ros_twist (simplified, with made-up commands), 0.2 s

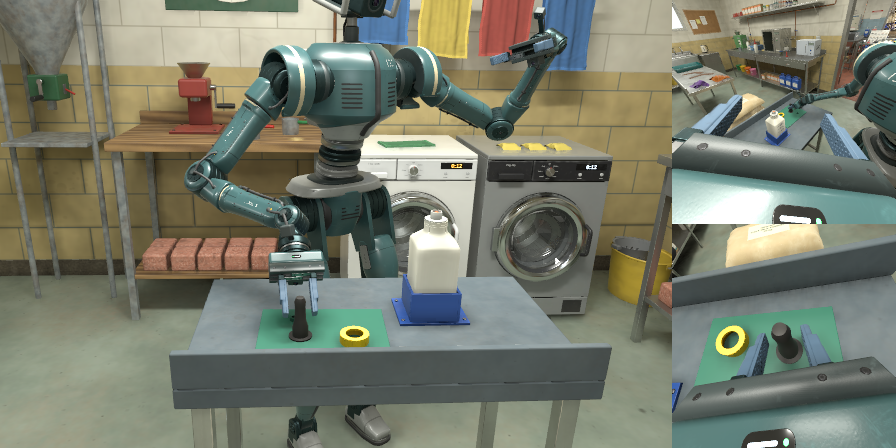R 480 -415 66, 73 -32 -60, -39 -92 1, 46. L 360 272 540, 22 -96 -14, -94 -17 -29, 110. Base. Camera 1321 -881 567, -79 52 -32, 54 84 1

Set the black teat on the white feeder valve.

right_twist: {linear: {x: 0.000, y: 0.000, z: 0.000}, angular: {x: 0.00, y: 0.00, z: 0.00}}
right_gripper: {position: 0.020}
left_twist: {linear: {x: 0.000, y: 0.000, z: 0.000}, angular: {x: 0.00, y: 0.00, z: 0.00}}
left_gripper: {position: 0.110}
cmd_vel: {linear: {x: 0.000, y: 0.000}, angular: {z: 0.00}}
